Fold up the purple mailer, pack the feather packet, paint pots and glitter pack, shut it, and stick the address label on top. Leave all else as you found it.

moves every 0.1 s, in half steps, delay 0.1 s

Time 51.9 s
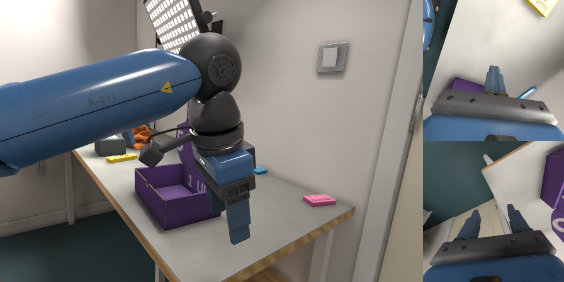C512 R507552335519596521460488591060e423515296 L430552456526595517543473586000e362514389

B501501499
B505502498
B511504496
B517507494
B523510491
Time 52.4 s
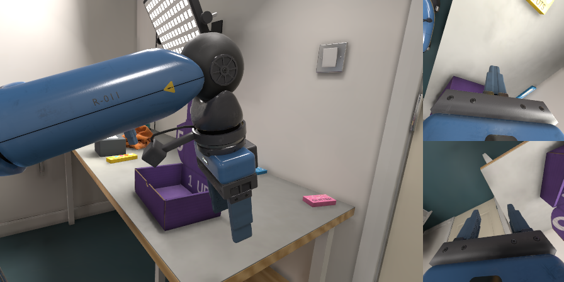C512 R509552337519596521461488591060e425515299 L434552459526595517544472586000e365514393

L503504503 B528512489
B531513488
B533514487
B535515486
B537515486
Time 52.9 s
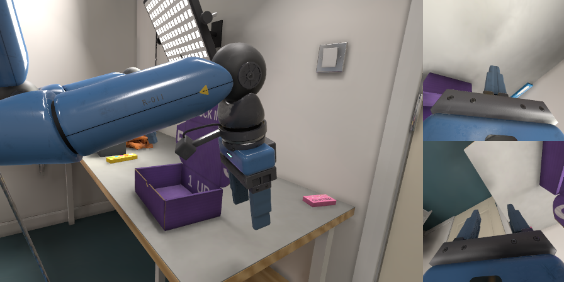C512 R519552348520596520465488593060e433515314 L450553473527595516548473584000e378514410

B538515486
B537515485
B535515486
B533514487
B530513488
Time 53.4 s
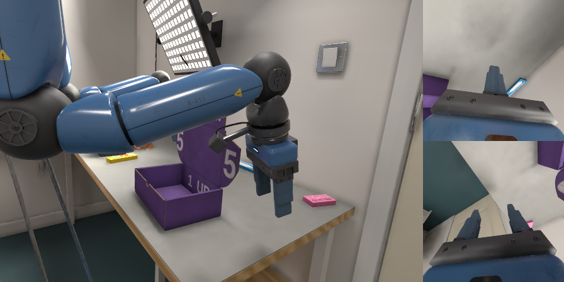C512 R531552359521596519470488595060e443515329 L469553487528595514552473581000e393514428

B526511489
B521509492
B516507494
B511504496
B505502498
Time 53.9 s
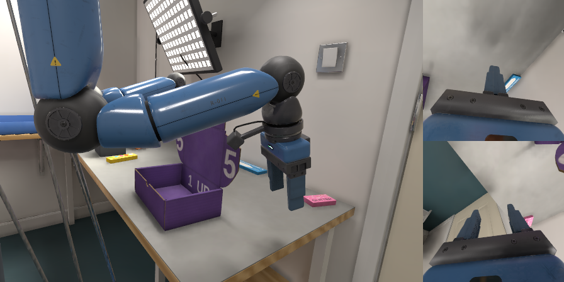C512 R538552364522596518473488596060e449515337 L480553495528595513555473579000e402514438

L499496497500500500500
hold
hold
hold
hold
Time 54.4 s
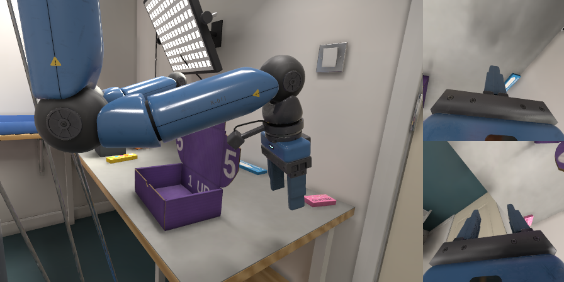C512 R538552364522596518473488596060e449515337 L480552494528595513555473579000e403514438

hold
hold
hold
R525504530499498497511 L537512505510508496500
R553508561500498496500 L575524512520516493500
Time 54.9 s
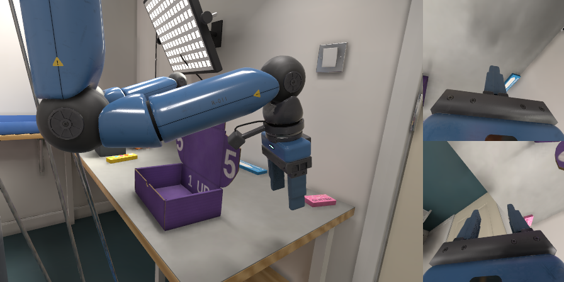C512 R539552365522596518473488596060e449515337 L481553495529595514555472579000e403514438

R564510574500498496500 L592528514523518492500
R565512573498496495500 L593528515524518490500
R561510571498496495500 L592528514524518490500
R560508570500496496500 L590526513524516490500
R557510571500496494500 L588524513522516490500
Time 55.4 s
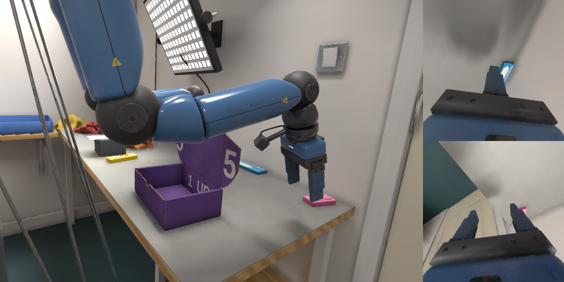C512 R558555387526595517469491595071e469512346 L508562499540587529564451558000e415512443

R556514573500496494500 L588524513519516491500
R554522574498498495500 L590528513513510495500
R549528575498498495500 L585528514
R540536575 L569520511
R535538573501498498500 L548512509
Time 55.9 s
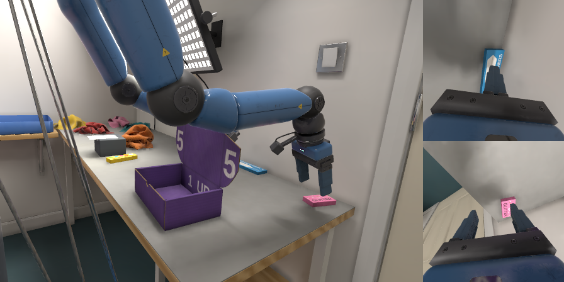C512 R572563407530594517467494594071e485504358 L531569502546582534566443548000e433504449

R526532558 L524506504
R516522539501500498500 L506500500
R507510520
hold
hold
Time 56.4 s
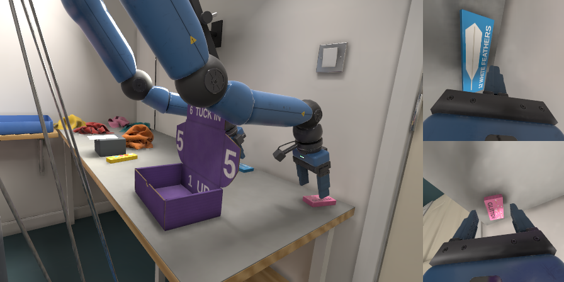C512 R576568417530594517466494594071e492498365 L534570503546582534566443548000e436502450

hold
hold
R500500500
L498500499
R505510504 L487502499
